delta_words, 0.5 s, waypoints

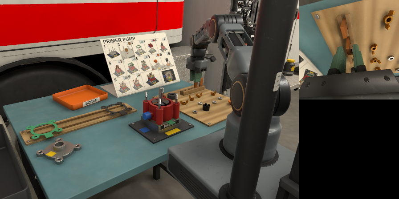R 235 398 1202, 0 100 0, 60 0 -80, 19. Base. Camera 466, 0 39 92, 100 -1 0

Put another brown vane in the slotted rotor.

R up 1 tipaway 0 close 19 B500500500
